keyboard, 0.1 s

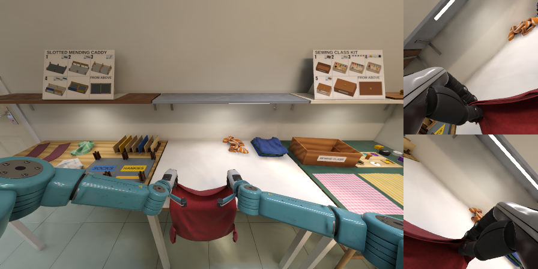R 131 495 447, 1 91 42, 0 -42 91, 0, tips 16 41 125, 21 53 126, 4 47 124. L -127 494 449, 0 91 42, -1 42 -91, 0, tips 18 -44 124, 22 -54 127, 4 -44 124. Base. Head 0 28. Camera 1368, 0 46 89, 100 0 0

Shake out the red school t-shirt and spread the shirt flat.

R> f2 w5 L> f3 w5
